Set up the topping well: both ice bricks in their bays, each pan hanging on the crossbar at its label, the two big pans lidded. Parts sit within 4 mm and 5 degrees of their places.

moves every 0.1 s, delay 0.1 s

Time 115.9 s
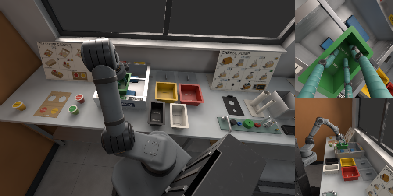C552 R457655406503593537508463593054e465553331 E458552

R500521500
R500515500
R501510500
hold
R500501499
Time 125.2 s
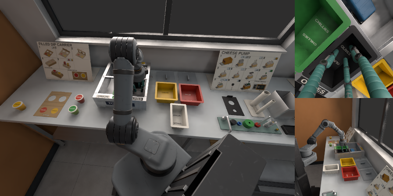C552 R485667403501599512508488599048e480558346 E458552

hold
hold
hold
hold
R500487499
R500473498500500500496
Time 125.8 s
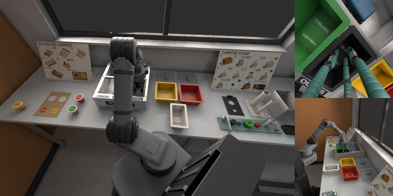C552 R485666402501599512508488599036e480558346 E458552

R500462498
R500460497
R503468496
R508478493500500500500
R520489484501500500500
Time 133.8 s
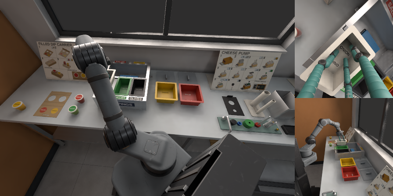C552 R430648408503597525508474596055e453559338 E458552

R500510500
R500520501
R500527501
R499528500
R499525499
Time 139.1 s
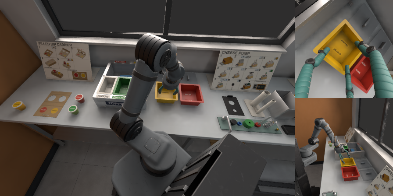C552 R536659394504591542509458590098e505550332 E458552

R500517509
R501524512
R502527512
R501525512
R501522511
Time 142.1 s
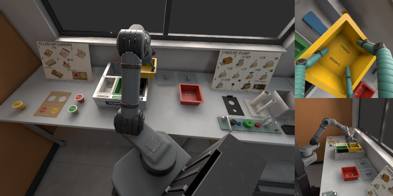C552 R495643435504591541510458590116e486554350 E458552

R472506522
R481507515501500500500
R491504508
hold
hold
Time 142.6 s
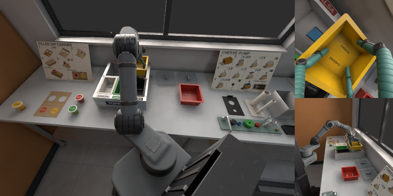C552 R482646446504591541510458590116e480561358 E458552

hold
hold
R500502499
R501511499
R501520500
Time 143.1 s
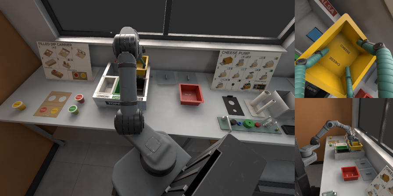C552 R482646446504591542510458590116e480561358 E458552

R501527500
R501529500
R501527499
R501522499
R500516499
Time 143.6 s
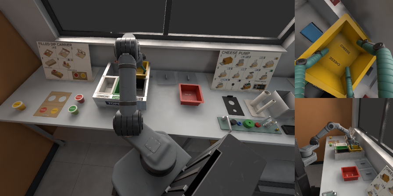C552 R482661446504591542510458590116e480567362 E458552

R500510500
R500504500
hold
R500500500500500500500
R500500500500500500490
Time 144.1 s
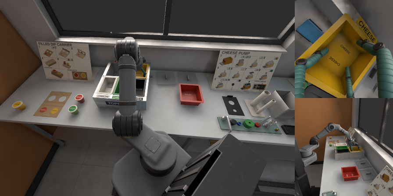C552 R483665446504591542510458590117e480569363 E458552

R500500500500500500490
R500500500500500500484
hold
hold
hold
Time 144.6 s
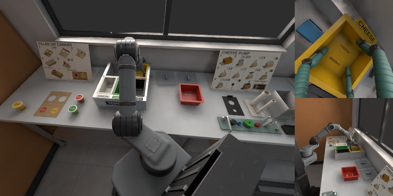C552 R482665446504590543510457590104e480569363 E458552

hold
hold
R500486498
R499472495
R499463491
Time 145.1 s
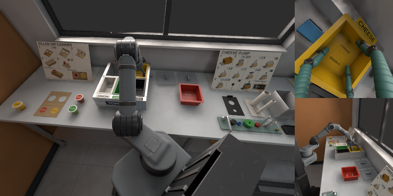C552 R483663445504591542510457590102e480568362 E458552

R499461490500500500496
R503468492
R509478493
R522489489501500500500
R536496483502500500500
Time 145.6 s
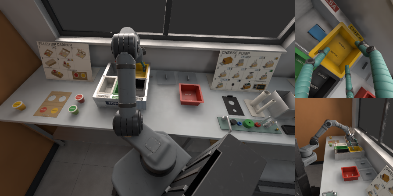C552 R484645441504590543510457590098e481558354 E458552

R545499477503500500500
R548500476503501499500
R549501476502501499500
R549501476502500500500
R549503476502500500500
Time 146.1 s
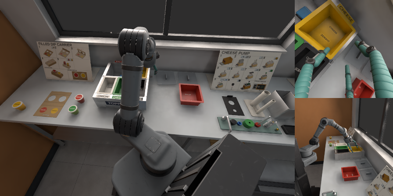C552 R507644429505588548510452587098e491551344 E458552

R550506476503500499500
R549509476503500499500e520502490
R548510476503499500500
R547510476503499500500
R550510476503500499500
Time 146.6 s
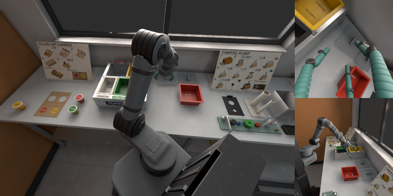C552 R533648416505585553510447584098e503550338 E458552

R549510477502500499500
R548510476502500499500
R549511476503500499500
R549511476503500499500
R548510477503500499500
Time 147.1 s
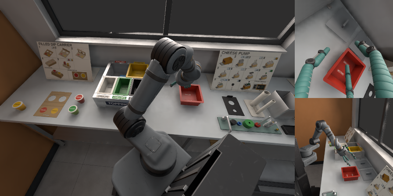C552 R560654403506582557509442581098e519556334 E458552

R544509479503500499500
R535507483
R525505487502501500500
R513503494501501500500
R504501498
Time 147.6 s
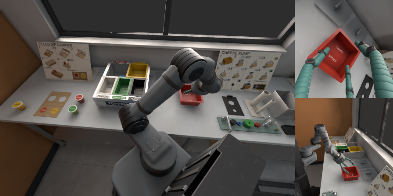C552 R580658392506579561508439579098e534562330 E458552

hold
hold
hold
R499508506
R498516513
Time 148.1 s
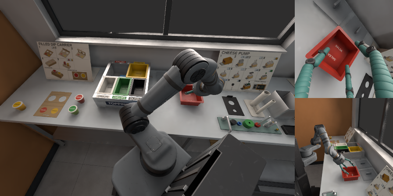C552 R582658392506579561509439578098e534562330 E458552

R499522517
R501523518
R502522517
R502520516
R502516512
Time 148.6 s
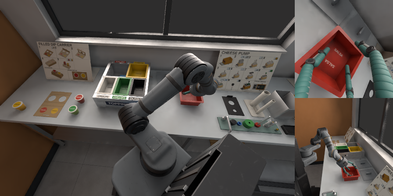C552 R582669400506579561509439579098e538570336 E458552

R501510508500500499523
R501505504
hold
hold
hold
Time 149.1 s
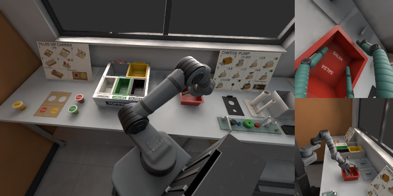C552 R582674404506579561508439579111e540575340 E458552

hold
hold
hold
R497487501
R492475503
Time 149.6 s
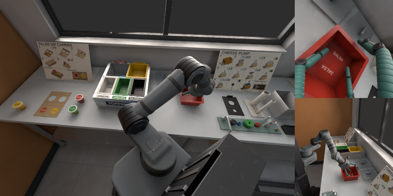C552 R582674404506579561508439579117e540575340 E458552

R479471507
R466475512
R458479516
R454480517
R453480517
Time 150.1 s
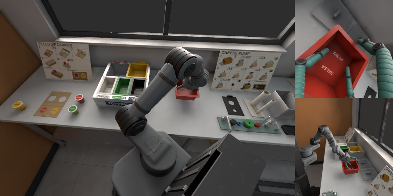C552 R569661409507579561508439578117e527564339 E458552

R452480517499499501500
R453481517
R454481517
R454481517
R453480517
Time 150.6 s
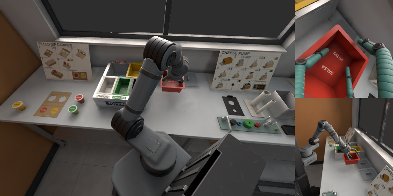C552 R544651419506579561508439579117e509555339 E458552

R453481517499499500500
R453483517
R452488518
R451492518
R450495518499500501500
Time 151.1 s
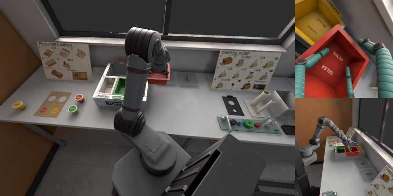C552 R518642428506580560507440579117e495548339 E458552

R450497519
R449499519
R449500518500500500500
R449500518
R450500519
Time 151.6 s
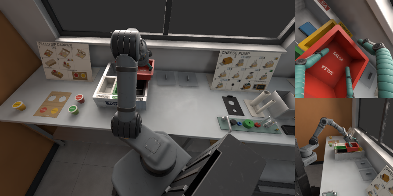C552 R491641439506581559508441580117e482552344 E458552

R450500519
R451500518
R450500518500499500500
R450501519
R453504518
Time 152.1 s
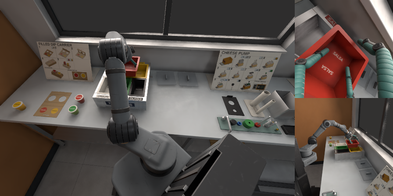C552 R463641449506581558507441581117e468562351 E458552

R455507516
R465508513
R476507509
R489503505
hold
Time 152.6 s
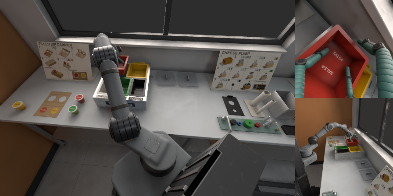C552 R443645457506581558507441581117e457574359 E458552

hold
hold
hold
R500510500
R501520500
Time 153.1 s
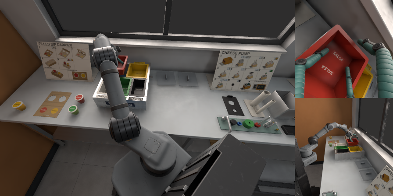C552 R442645457505581559507441580117e457574359 E458552

R501527500
R500527500
R500525499
R500521499
R500514500
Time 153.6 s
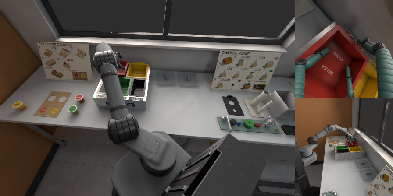C552 R442658458505581559507441580117e456580360 E458552

R500509500
hold
hold
R500500500500500500483
hold
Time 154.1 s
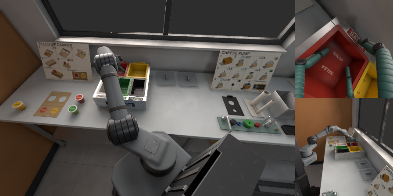C552 R442662458505581559507441580117e455583361 E458552

hold
R500501500
hold
hold
hold
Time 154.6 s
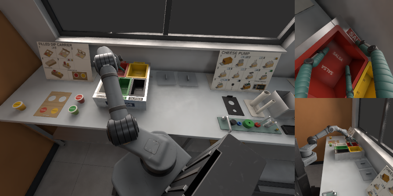C552 R442662458505580559507440580102e455583361 E458552

hold
R500488496
R500475493
R499464489
R499463487499500500460
R502470490499500499460
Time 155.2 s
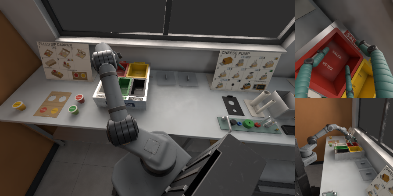C552 R442653455505580559507440580102e456576357 E458552

R508482495499500499460
R523491499500500500460
R538497499500500500460
R549499498499499500460
R552499497499498501467
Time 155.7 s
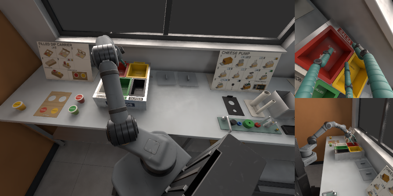C552 R451644452505581559507441580070e461568353 E458552

R555500498
R555500497500499500500
R554500497499499500500
R554500498499499500500
R554500498499498500500
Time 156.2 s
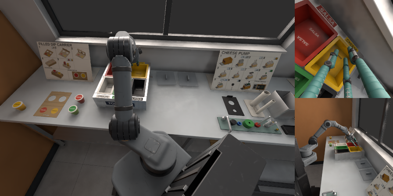C552 R480644450503581559505441581037e478560353 E458552

R554500497
R554499497
R553500498499498500500
R554502498
R552506498500498500500
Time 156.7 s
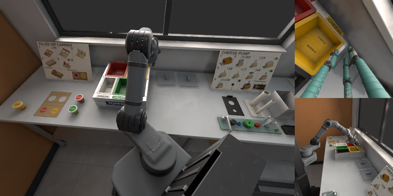C552 R510643448502582558503442582037e496556355 E458552

R546518497
R539530498500499500500
R536536499500499500500
R534536499500499500500
R527528499
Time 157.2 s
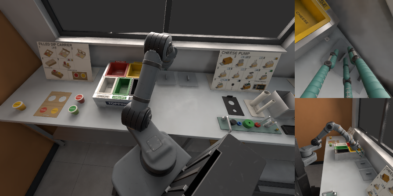C552 R534655447500582557501443582037e511562360 E458552

R518519499
R508509499
hold
R499500500
hold
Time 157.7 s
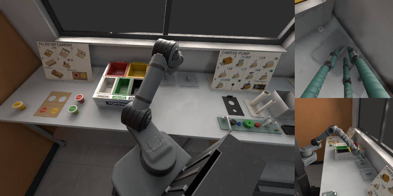C552 R542664447500582557501443582037e518569363 E458552

hold
hold
R501509506
R503518512
R503523516
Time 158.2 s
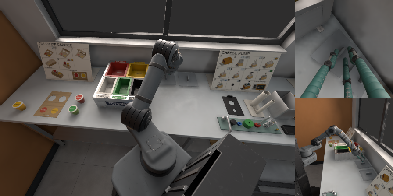C552 R542667449500582557500443582037e518570364 E458552

R502522516
R501517512
R500512509
R500506505
R500502502
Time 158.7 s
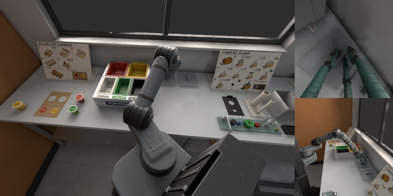C552 R543676455500582557501443582037e521579371 E458552

hold
hold
hold
R500500500500500500475
hold
hold
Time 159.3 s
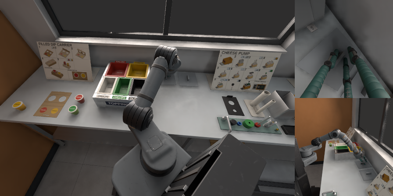C552 R543677455500582557500443582037e520580371 E458552

hold
hold
hold
hold
R500500500500500500496
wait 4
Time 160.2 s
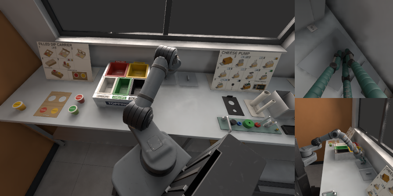C552 R543676455500582557501443582015e520580371 E458552

R500487500
R498473500
R493460499
R487454498500501500500
R481452497
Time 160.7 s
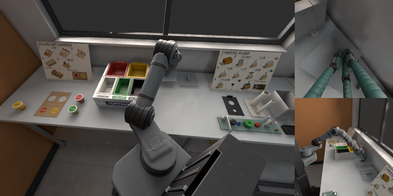C552 R541664455501582558501442582015e519573369 E458552

R477454496499501500500
R477460497
R475467497500501500500
R466480496500501500500
R456490495500502500500
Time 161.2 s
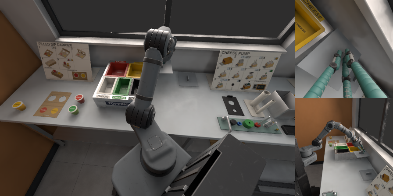C552 R528642453502582558502442582015e509558361 E458552

R451497495500502499500
R449499494500502499500
R449499494500502499500
R450499493500502500500
R451500493500502500500
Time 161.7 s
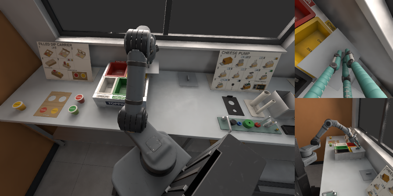C552 R502641450505581558505442581015e492556355 E458552

R454500494500502500500
R464503496500502499500
R476506497
R489504499500501500500
R497501499
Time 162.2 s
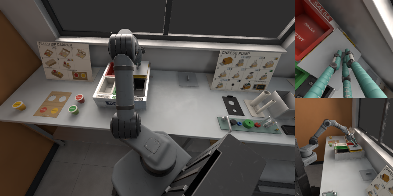C552 R483642448507581558506442581015e479558351 E458552

hold
hold
hold
hold
R501506501499500501500
R501512502
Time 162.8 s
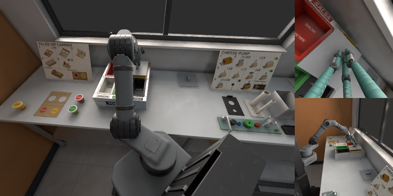C552 R482643448507581558507442581015e478558351 E458552

R501513502499499501500
R501510501
R500508500
R500506500
R500503499
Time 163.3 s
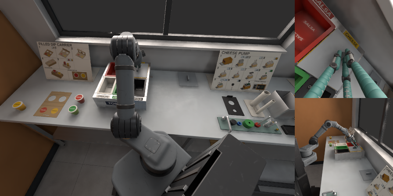C552 R482649449505582557507443582015e479561354 E458552

R500501499
hold
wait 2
R499500499
R498500499
R498500499
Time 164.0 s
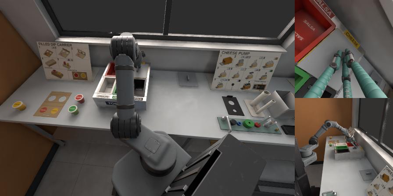C552 R482649448505582557507443582015e479561354 E458552

hold
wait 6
R500501500500500500522
hold
hold
hold
